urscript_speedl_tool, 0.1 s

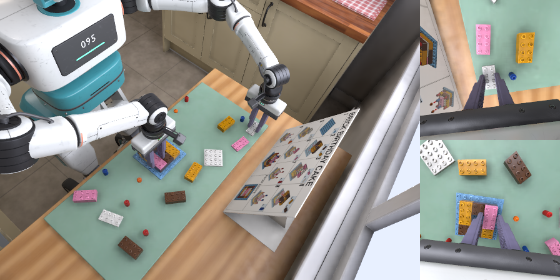R -77 816 433, 0 100 0, -62 0 -78, 36. L 268 839 606, 0 100 0, -78 0 62, 25. Base. Camera 866, 10 84 53, 99 -12 0

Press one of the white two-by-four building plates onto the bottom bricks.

speedl(in_tool([0.004, 0.029, -0.068, 0.00, -0.01, -0.08]), a=5) # right
rq_move(184) # right
speedl(in_tool([0.033, 0.027, -0.070, 0.00, 0.00, 0.00]), a=5) # left
rq_move(255) # left
set_base([0.000, 0.000, 0.00])
